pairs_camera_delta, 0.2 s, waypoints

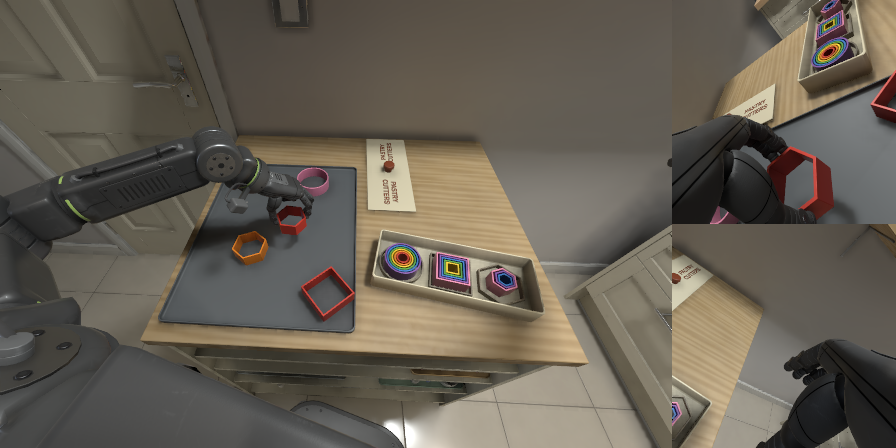R 409 -42 302, 0 64 77, 32 -73 60, 81, tips 13 -10 103, 18 89 104, 3 90 105, -11 90 102, -24 88 86. L -95 -17 580, -1 63 77, -93 29 -25, 51, tips 13 -6 105, 20 -70 106, 6 -70 105, -8 -35 48, -18 -35 43. Base. Head 18 51. Camera 529, 0 -63 -77

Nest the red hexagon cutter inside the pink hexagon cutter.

R: position x=+0 y=+0 z=+0 rotation rx=+0.1 ry=+0.0 rz=+0.0 | L: position x=+70 y=+13 z=-14 rotation rx=+0.0 ry=-2.1 rz=-3.4 grip=-15 thumb thumb_x=+1 thumb_y=-14 thumb_z=-1 index index_x=+0 index_y=+7 index_z=+0 middle middle_x=+0 middle_y=+8 middle_z=-1 ring ring_x=+0 ring_y=+0 ring_z=+0 little little_x=+0 little_y=+0 little_z=+0 | base forward=+0 left=+0 turn_left=+0.0
